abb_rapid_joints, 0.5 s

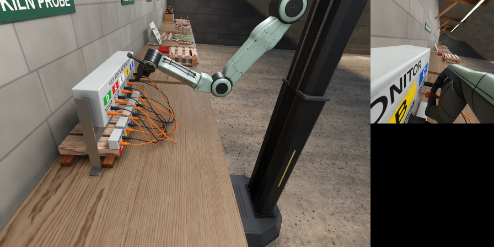R joints -1 27 88 -51 -88 94, 736 -160 216, 47 -24 -85, -11 -97 21, 1, tips 22 40 129, 25 67 131, 8 54 76, -13 52 68. Torso joints 749. Base. Camera 491 939 622, -3 -85 -53, -100 0 6
MoveAbsJ [-1.4,27.1,87.7,-51.3,-88.2,94.3], vmax, fine, tool0;
g_MoveTo 1.2;
Set_thumb [21.8,40.2,128.5];
Set_index [25.0,66.7,130.6];
Set_middle [8.4,54.4,76.0];
Set_ring [-13.4,52.1,67.7];
Set_torso [748.9];
Set_base [0.0,0.0,0.0];

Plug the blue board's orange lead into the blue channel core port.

MoveAbsJ [-1.4,27.9,86.2,-51.4,-87.8,94.6], vmax, fine, tool0;
g_MoveTo 0.0;
Set_thumb [22.6,48.2,125.6];
Set_index [26.0,59.8,127.6];
Set_middle [8.4,54.3,76.1];
Set_ring [-13.4,52.1,67.8];
